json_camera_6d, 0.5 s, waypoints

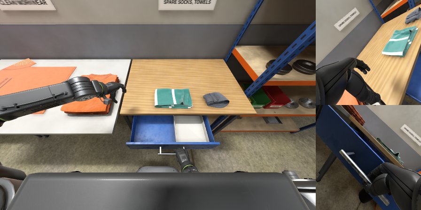R 111 291 624, -5 34 94, -19 -93 33, 0, tips 14 39 102, 20 44 105, 4 32 100, -9 35 47, -18 35 43. L -200 -47 557, 6 47 88, -42 81 -40, 60, tips 12 -3 104, 20 -76 105, 5 -76 105, -8 -34 55, -18 -33 50. Base. Head 0 55. Camera 1402, 0 -57 -82
{"right": {"position": [0.111, 0.291, 0.624], "rotation": [-0.980, 0.162, -0.114, -0.191, -0.926, 0.327], "gripper": 0.000, "thumb": [0.014, 0.039, 0.102], "index": [0.020, 0.044, 0.105], "middle": [0.004, 0.032, 0.100], "ring": [-0.009, 0.035, 0.047], "little": [-0.018, 0.035, 0.043]}, "left": {"position": [-0.200, -0.047, 0.557], "rotation": [0.906, 0.346, -0.243, -0.419, 0.814, -0.403], "gripper": 0.060, "thumb": [0.012, -0.003, 0.104], "index": [0.020, -0.076, 0.105], "middle": [0.005, -0.076, 0.105], "ring": [-0.008, -0.034, 0.055], "little": [-0.018, -0.033, 0.050]}, "base": [0.000, 0.000, 0.000], "head": [0.000, 0.960]}

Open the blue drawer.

{"right": {"position": [0.109, 0.334, 0.592], "rotation": [-0.979, 0.167, -0.116, -0.196, -0.923, 0.330], "gripper": 0.000, "thumb": [0.017, 0.065, 0.086], "index": [0.015, 0.026, 0.096], "middle": [0.003, 0.026, 0.096], "ring": [-0.008, 0.035, 0.048], "little": [-0.018, 0.035, 0.043]}, "left": {"position": [-0.201, -0.047, 0.557], "rotation": [0.906, 0.346, -0.242, -0.419, 0.814, -0.403], "gripper": 0.060, "thumb": [0.012, -0.003, 0.104], "index": [0.020, -0.076, 0.105], "middle": [0.005, -0.076, 0.105], "ring": [-0.008, -0.034, 0.055], "little": [-0.018, -0.033, 0.049]}, "base": [-0.001, 0.000, 0.000], "head": [-0.003, 0.959]}
